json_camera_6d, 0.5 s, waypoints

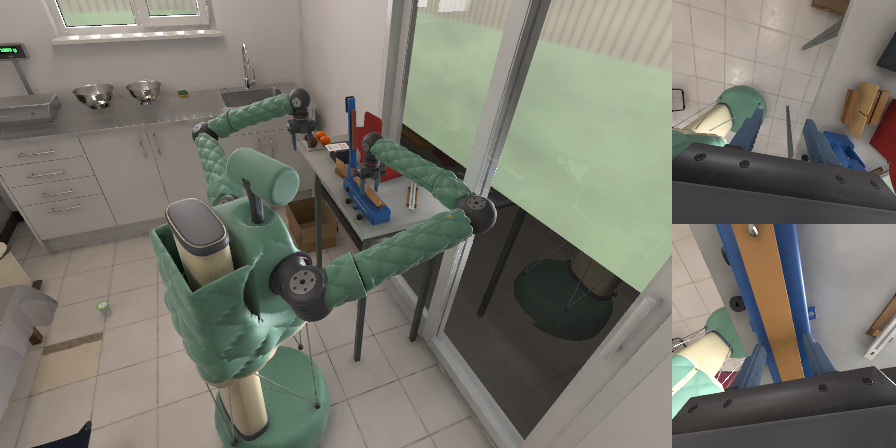R 141 -144 1502, -2 79 61, 93 -21 30, 52. L -152 -347 1594, -1 80 60, 93 -21 30, 56. Base. Camera 885, 2 -79 -61
{"right": {"position": [0.141, -0.144, 1.502], "rotation": [-0.370, -0.570, 0.734, 0.929, -0.212, 0.303], "gripper": 0.052}, "left": {"position": [-0.152, -0.347, 1.594], "rotation": [-0.370, -0.563, 0.739, 0.929, -0.213, 0.303], "gripper": 0.056}, "base": [0.000, 0.000, 0.000]}

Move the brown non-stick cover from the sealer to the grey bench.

{"right": {"position": [0.141, -0.143, 1.503], "rotation": [-0.370, -0.570, 0.734, 0.929, -0.212, 0.303], "gripper": 0.031}, "left": {"position": [-0.152, -0.347, 1.594], "rotation": [-0.370, -0.564, 0.738, 0.929, -0.213, 0.302], "gripper": 0.056}, "base": [0.000, 0.000, 0.000]}
